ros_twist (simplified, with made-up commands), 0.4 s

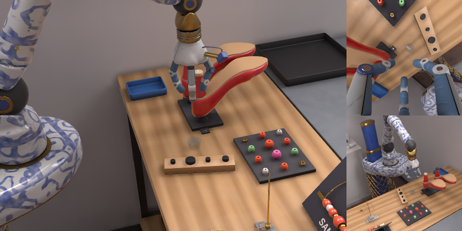R 482 -190 164, 1 1 -100, -99 10 -1, 45, tips 0 -31 146, 26 15 146, -27 15 147. Camera -219 -1166 857, 46 71 -54, 81 -58 -7

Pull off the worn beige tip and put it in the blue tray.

twist: {linear: {x: 0.123, y: 0.110, z: 0.083}, angular: {x: 0.00, y: 0.00, z: 0.00}}
gripper: {position: 0.045}
thumb: {thumb_x: 0.000, thumb_y: 0.000, thumb_z: 0.000}
index: {index_x: 0.000, index_y: 0.000, index_z: 0.000}
middle: {middle_x: 0.000, middle_y: 0.000, middle_z: 0.000}
